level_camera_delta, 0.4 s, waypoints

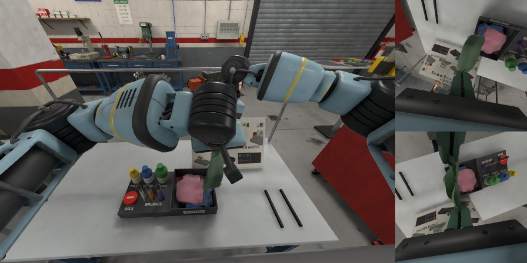R 69 293 376, -19 98 -8, -98 -18 3, 4. L 63 280 273, 19 85 48, -98 20 3, 4. Base. Camera 1455, 0 62 79, 100 0 0

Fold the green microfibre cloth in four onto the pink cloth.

R481531502500493483500 L492532501500492517501 B500500500
